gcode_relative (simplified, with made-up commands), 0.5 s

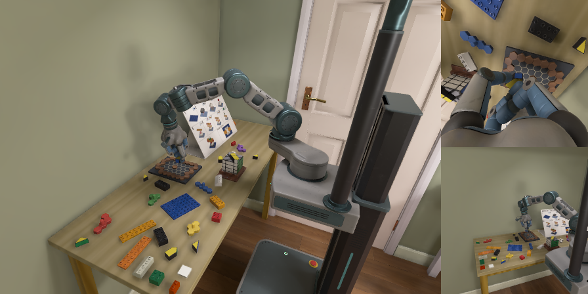R 594 106 113, -10 -18 -98, 85 -52 1, 21, tips 0 -20 157, -23 0 97, 0 21 158, 14 0 131. Base. Camera 29 944 701, 35 -81 -47, -91 -42 4

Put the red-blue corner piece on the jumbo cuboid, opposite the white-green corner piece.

G91 G1 X-51.3 Y-58.9 Z14.0 A0.2 B0.0 C-40.4 S6.3
